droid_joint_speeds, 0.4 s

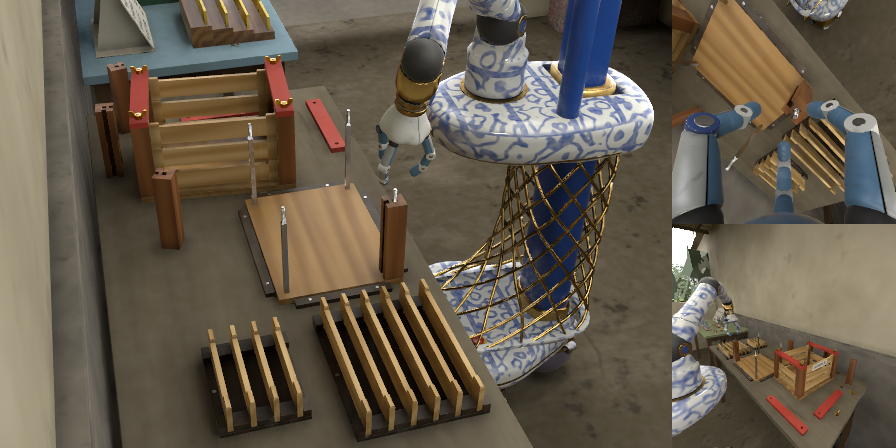R joints -41 42 21 71 -26 79 -42, 415 398 1046, 10 -22 -97, -30 93 -24, 60, tips 0 -38 146, 33 19 147, -33 19 147. Torso joints 579. Base. Camera 826 1753 1953, -17 -79 -59, -98 21 0

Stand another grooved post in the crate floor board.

[0.00, 0.01, 0.00, -0.01, 0.00, 0.00, -0.01, 0.58, 0.000, 0.000, 0.000, 0.000, 0.000, 0.000, 0.000, 0.000, 0.000, 0.000, 0.029, -0.014, 0.005]
